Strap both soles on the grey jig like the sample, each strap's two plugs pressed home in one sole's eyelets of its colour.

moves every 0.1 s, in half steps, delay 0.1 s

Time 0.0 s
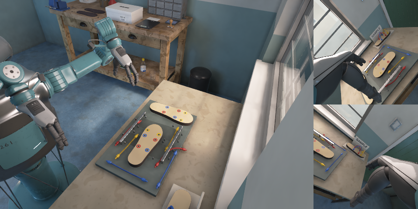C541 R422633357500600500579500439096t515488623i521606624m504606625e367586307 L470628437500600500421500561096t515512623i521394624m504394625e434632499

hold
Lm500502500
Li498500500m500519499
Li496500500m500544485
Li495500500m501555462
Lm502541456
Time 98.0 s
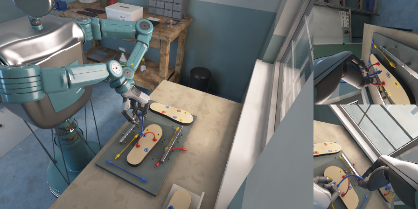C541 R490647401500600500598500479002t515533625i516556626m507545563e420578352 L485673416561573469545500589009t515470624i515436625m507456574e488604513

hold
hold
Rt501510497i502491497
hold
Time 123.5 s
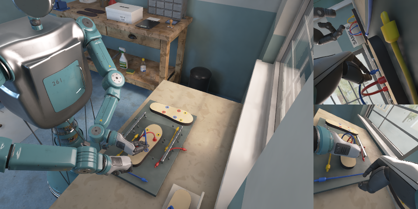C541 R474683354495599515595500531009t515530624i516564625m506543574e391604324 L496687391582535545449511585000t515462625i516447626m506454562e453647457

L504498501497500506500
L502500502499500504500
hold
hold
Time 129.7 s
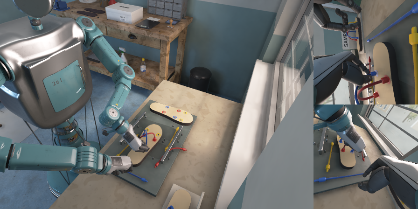C541 R474683354495599515595500531009t515530624i516564625m506543574e391604324 L496689390558574534452497588000t515463625i516444626m507456574e464644467

Lt500494500i500505500
Lt500493499i500506499
Lt500495499i501507498
Lt501494498i501505498
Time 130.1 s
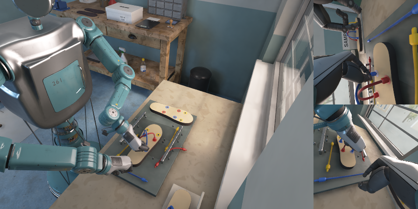C541 R474683354495599515595500531009t515530624i516564625m506543574e391604324 L496689390558574534452497588000t514462626i516445626m507456574e464644467

Lt501490497i501509497m500500499
Lt501486496i502513496m500500497
L500502502500500502500t502483494i503516494
L500502502495500511500i503516494m500500497
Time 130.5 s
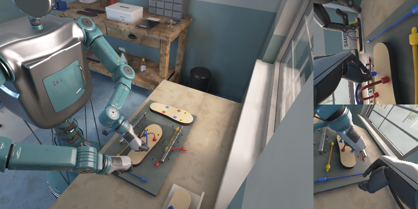C541 R474683354495599515595500531009t515530624i516564625m506543574e391604324 L496689390557574534452496588000t515462626i516446626m507456572e464644467

L502504504488500520500t501488496i502510496m500500497
L503506506485500524500t501489497i501510497m500500497
L503508508485500526500
L503510508485500526500e514502528
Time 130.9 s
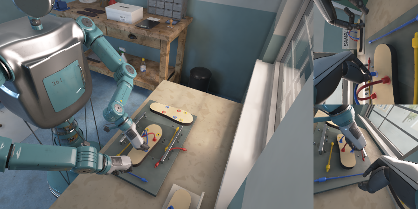C541 R474683354495599515595500531009t515530624i516564625m506543574e391604324 L496689390548583528453498588000t514461625i516445626m507456569e466645470

L503514508487500526500m500500501
L503520506492500517500
L501524506
L499524506
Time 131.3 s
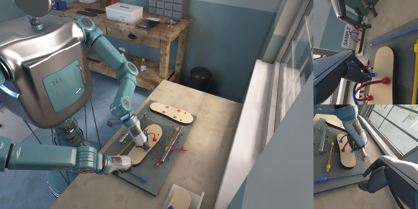C541 R474683354495599515595500531009t515530624i516564625m506543574e391604324 L496689390536591520453499588000t514461625i516445626m507456569e468645475

L499524506502498504500
hold
hold
L499526508
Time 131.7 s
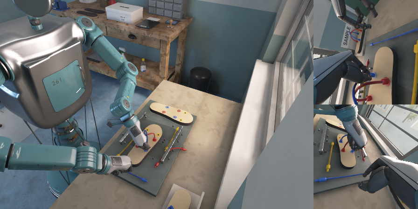C541 R474683354495599515595500531009t515530624i516564625m506543574e391604324 L496689390536591520453499588000t513461625i516445627m507456569e468645475

L499530510
L500532512
L499528510
hold
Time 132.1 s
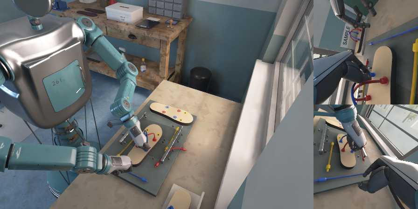C541 R474683354495599514595500531009t515530624i516564625m506543574e391604324 L496690390536591520453500588000t512461625i516444627m507456569e468645475

L499528510
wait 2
L499520506
L501512504
L500508502
L500504500
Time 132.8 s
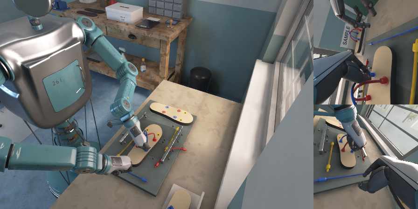C541 R474683354495599515595500531009t515530624i516564625m506543574e391604324 L496690390535591520453499588000t512461625i516444627m507456569e468645475

hold
hold
L500500500500500500500
hold
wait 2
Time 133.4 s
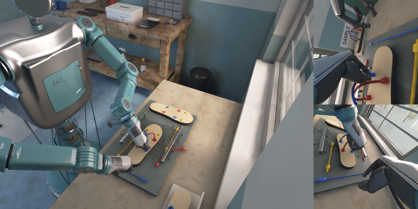C541 R474683354495599515595500531009t515530624i516564625m506543574e391604324 L496690390535591521453498588000t513461625i516445627m507456569e468645475

R500486500 L500504500
R500470500 L498504500t503493498i501508498m500500501
R500448500 L496496499t503501499i500500499m500500503
R500438498 L492484497t502508499i499493499m500500505
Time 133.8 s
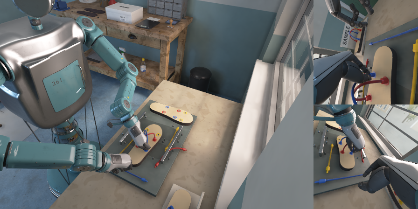C541 R474677354495599514595500531009t515530624i516564625m506543574e390601324 L496690390535591521453498588000t513462625i516445627m507456570e468645475

R500442500 L485464492t503509499i499489499
R500458502 L482442488t501508499i499490498
R500480500 L487426490t501504500i500495499
L491416493t500501500i500499500
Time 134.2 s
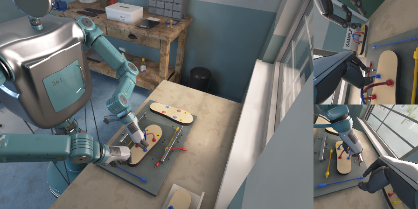C541 R474668354495599514595500531009t515530624i516564625m506543574e388597323 L492679388535591521453498588010t515471624i515435625m507456574e469642472

L496430499i500501500
L498454500
L502478500i500501500
hold
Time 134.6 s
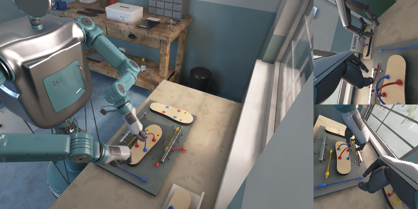C541 R474668354495599515595500531009t515530624i516564625m506543574e388597323 L492668388535591521453498588009t515471624i515436625m507456574e471638471

L500500500
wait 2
B500503500
B502512500
B504524500
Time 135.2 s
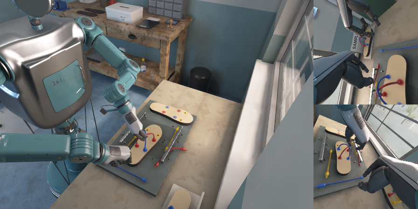C541 R474668355495599515595500531009t515530624i516564625m506543574e389597325 L492668389535591521453498588009t515471624i515436625m507456574e472638472

B506537499
B507547499
B508555499
B509560499
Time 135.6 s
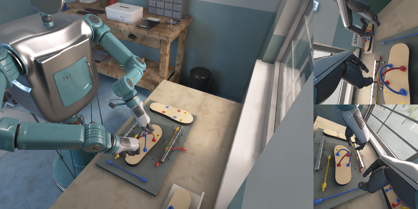C541 R483668366495599515595500531009t515530624i516564625m506543574e397597335 L500668400535591521453498588009t515471624i515436625m507456574e480638483

B510562499
B510561499
B509557499
B508551499
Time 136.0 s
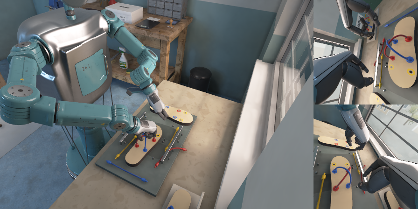C541 R500668391495599515595500531009t515530624i516564625m506543574e416597362 L518668425535591521453498588009t515471624i515436625m507456574e499638509

B506542500
B505531500
B503519500
hold
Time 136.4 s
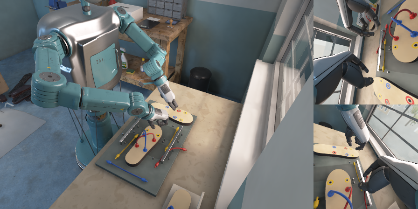C541 R510668404495599514595500531009t515530624i516564625m506543574e423597373 L528668438535591520453498588009t515471624i515436625m507456574e507638520

hold
R498502496500498500500t500499500 L500500498500498500500t500501500i500498500 B500500500
R501508496494490497500t500504500i500495500 L510508497495488507500
R503514494487480496500 L522516495490474515500
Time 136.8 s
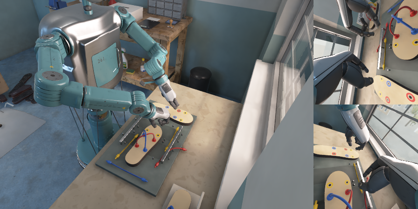C541 R510668405495599514595500532009t515529624i516564625m506543574e424597374 L529668439535592521452498588010t515471624i515435625m507456574e508639521

R502522484481468490500i500495500 L527522490483462522500
R499528478476458489500t500503500i500495500 L530526486477456525500
R499530478476456485500t500503500i501495500 L535528489473452526500
R499530480476454483500t500503500i501494500 L535530491473452522500
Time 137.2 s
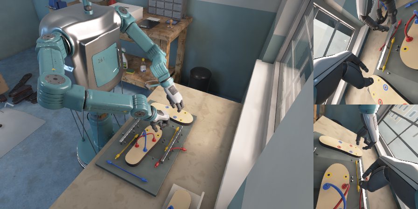C541 R511672402500600501586500550002t515534624i516558626m506543574e425601375 L533673437517597516433499574011t515472624i515435625m507456574e505640519

R499532476477454481500t500503501i501494500 L529536492474456517500
R499532474479454478500t500503500 L523540491477464513500
R497534476481456476500t500504500e490532499 L514536496487480506500
R499534476483458476500t500505500 L504528499
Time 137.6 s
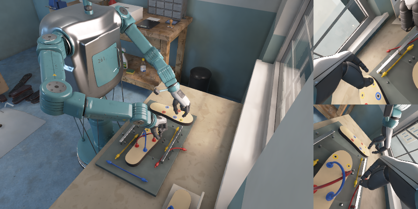C541 R511680396518598487562499578000t515537625i517551625m506543574e423610375 L539681435499600499412500548011t515472624i515435625m507456574e501644518

R503538479488466481500t500505500 L500514500
R508542483493478489500t500503499i500498499 L500504500500500500500
R511536491495490495500t500504498i500497499m500500499
R507524495t500503499i500498500 L500500500
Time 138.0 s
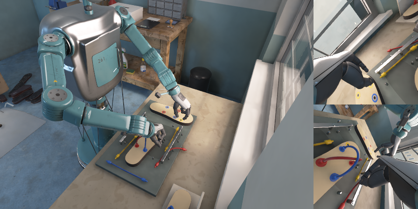C541 R513687392531594485545499589000t515539625i517551625m506544574e423616376 L539684435499600499412500548011t515472624i515435625m507456574e501645518

hold
Rt501507499i501496499m500500499
Rt501506498m501500497
hold
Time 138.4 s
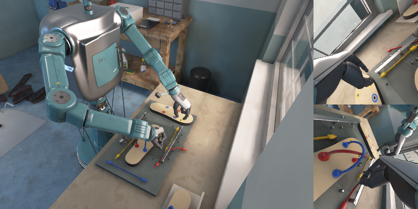C541 R514690391532593484544500590000t515540625i517551626m506544572e424618377 L539684435499600499412500548011t515472624i515435625m507456574e501645518

Rm500500497
R503508496m500500498
R507520489500502500500i500496499
R508532487t500504499m500500499
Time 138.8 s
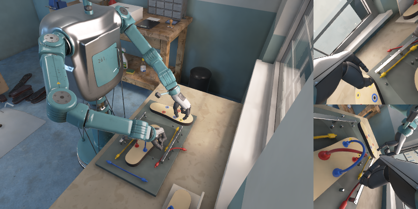C541 R514691390532593484545500589000t515540624i517551626m506544569e425619378 L539684435499600499412500548011t515472624i515435625m507456574e501645518

R511538489500502500500
R511534493
R507522495t501504498i501498499
R506512501t501505498i502494498
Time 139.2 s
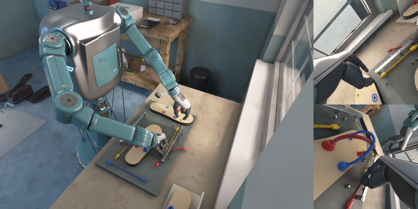C541 R516698389532593484546500589000t515539625i517550625m506544568e428623380 L539684435499600499412500548011t515472624i515435625m507456574e501645518

R507504511i501494498
R510502519
R515504526t501508498i500495498e515494506
R515500526
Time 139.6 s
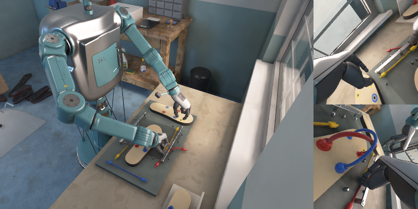C541 R518699392532593484546500589000t515537625i517548624m506544568e430624382 L539684435499600499412500548011t515472624i515435625m507456574e501645518

R511500523
R506496513t501508498
R499490506
R492478503
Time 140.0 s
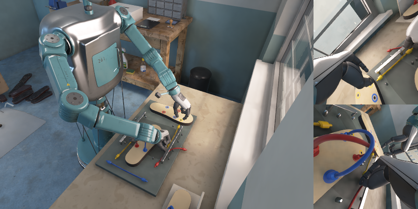C541 R520698395532593484546500589000t515537625i517547624m506544568e432623382 L539684435499600499412500548011t515472624i515435625m507456574e501645518

R486468502
R486464502
R486468502t501506499i500502501m500500501
R492478501t501505499m500500502
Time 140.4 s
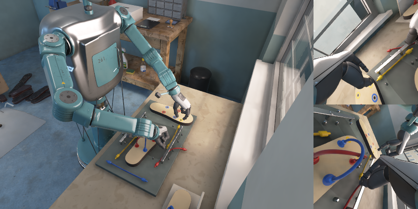C541 R517691396532593484546500589000t515537625i517548625m506544569e428618379 L539684435499600499412500548011t515472624i515435625m507456574e501645518

R496490502t500504499i500502501m500500503
Rt500505498i500498499
R500500500t501505498m500500501
Ri501496499m500500498
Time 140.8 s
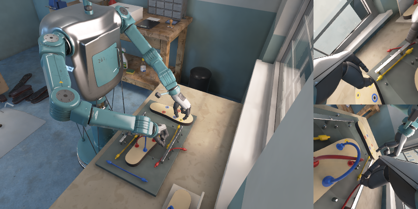C541 R516690396532593484546500589000t515540624i517551625m506544571e427617378 L539684435499600499412500548011t515472624i515435625m507456574e501645518

Rt501504499 L500502500498498500500t500499500i500501500
Rm500500498 L500514498492488503500t500496499i500503499m500500499
L498528498487478508500t500499500i500501500m499500500e491514505
Ri500497499m500500499 L496538499481470508500t500497500i500502500m500500499e493514509
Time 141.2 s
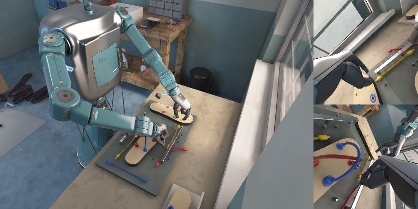C541 R516690396532593484546500589000t515539624i518550625m506544569e427617378 L539686434497600493409500540008t515469624i516436625m506456574e499646518

L496542501481470507500t500498500m500500497e491514511
L496546497486478504500t500501500i500499500m500500501e488512504
L495548495492488503500e492506497
L499536494m500500502e498500496
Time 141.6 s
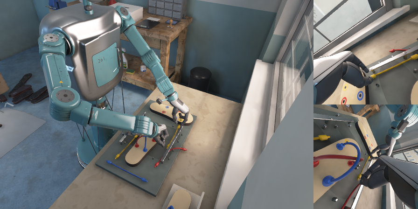C541 R516690396532593484546500589000t515539624i517550625m506544568e427617378 L538694433496598483403500526007t515469624i516436625m506456573e498648519

L499522496e502496498
Le504496499
Rt500504498i500498499
Lt500502501
